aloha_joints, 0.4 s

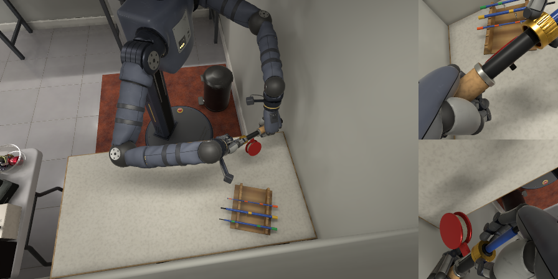R joints 11 61 -1 110 -81 82 -21, 485 -291 246, 56 79 -24, -41 1 -91, 25, tips 15 31 124, 24 70 125, 6 72 125, -10 41 57, -22 41 52. L joints 82 -7 -91 61 82 -60 24, 539 -188 176, -25 5 -97, -66 73 21, 0, tips 14 -61 112, 21 -41 67, 4 -39 66, -10 -35 63, -20 -30 57. Torso joints 750. Base. Camera 495 -699 1032, -15 42 -90, 93 36 2
[1.438, -0.115, -1.594, 1.057, 1.424, -1.043, 0.418, 0.00, 0.014, -0.061, 0.112, 0.021, -0.041, 0.067, 0.004, -0.039, 0.066, -0.010, -0.035, 0.063, -0.020, -0.030, 0.057, 0.190, 1.071, -0.018, 1.915, -1.411, 1.429, -0.366, 0.26, 0.015, 0.031, 0.124, 0.024, 0.070, 0.125, 0.006, 0.072, 0.125, -0.010, 0.041, 0.057, -0.022, 0.041, 0.052, 0.750, 0.000, 0.000, 0.000]

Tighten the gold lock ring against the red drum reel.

[1.420, -0.050, -1.614, 1.182, 1.284, -0.895, 0.515, 0.00, 0.016, -0.074, 0.102, 0.021, -0.044, 0.064, 0.004, -0.041, 0.059, -0.011, -0.038, 0.059, -0.018, -0.030, 0.054, 0.390, 0.961, -0.166, 1.555, -1.050, 1.688, -0.186, 0.10, 0.017, 0.050, 0.117, 0.023, 0.060, 0.122, 0.005, 0.062, 0.122, -0.011, 0.044, 0.055, -0.022, 0.042, 0.051, 0.750, 0.000, 0.000, 0.000]
